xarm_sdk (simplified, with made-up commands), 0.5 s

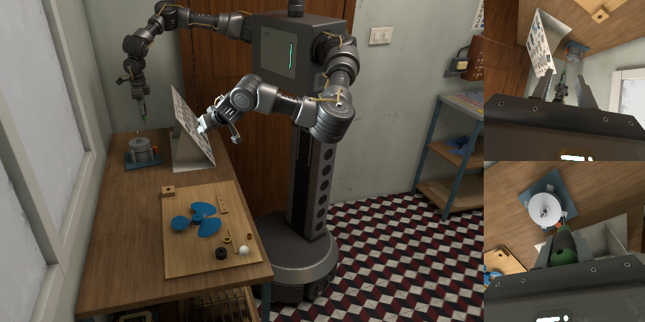R 575 -398 230, 0 0 -100, -51 -86 0, 33. L 531 114 327, 0 -78 -62, 100 0 0, 40. Base. Camera 1038 1063 842, -48 -71 -52, -82 57 -2
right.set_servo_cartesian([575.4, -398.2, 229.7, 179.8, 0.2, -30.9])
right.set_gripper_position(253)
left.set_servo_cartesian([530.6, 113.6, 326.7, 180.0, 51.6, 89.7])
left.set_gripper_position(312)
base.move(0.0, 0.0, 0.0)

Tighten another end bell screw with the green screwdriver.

right.set_servo_cartesian([575.0, -400.7, 230.2, 179.9, 0.1, 39.5])
right.set_gripper_position(152)
left.set_servo_cartesian([530.5, 113.7, 326.6, 179.9, 51.7, 89.6])
base.move(0.1, 0.0, 0.0)
